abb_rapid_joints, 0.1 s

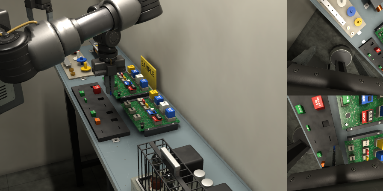R joints 102 20 -114 104 -68 6 -66, 502 -155 936, -1 0 -100, 86 -52 -1, 4. L joints 122 28 -123 92 -72 27 151, 565 266 1086, 0 0 -100, 0 -100 0, 110. Torso joints 756. Base. Camera -451 -1056 1619, 69 54 -48, 61 -79 -2
T_ROB_R: MoveAbsJ [101.6,20.3,-113.6,104.4,-68.4,6.2,-65.8], vmax, fine, tool0;
T_ROB_R: g_MoveTo 4.1;
T_ROB_L: MoveAbsJ [122.2,27.6,-123.1,92.4,-71.9,27.5,150.9], vmax, fine, tool0;
T_ROB_L: g_MoveTo 110.0;
Set_torso [756.5];
Set_base [0.0,0.0,0.0];

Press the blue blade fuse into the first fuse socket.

T_ROB_R: MoveAbsJ [101.9,23.0,-115.9,95.4,-67.9,9.0,-77.2], vmax, fine, tool0;
T_ROB_R: g_MoveTo 0.1;
T_ROB_L: MoveAbsJ [122.3,27.7,-123.1,92.5,-71.9,27.5,150.9], vmax, fine, tool0;
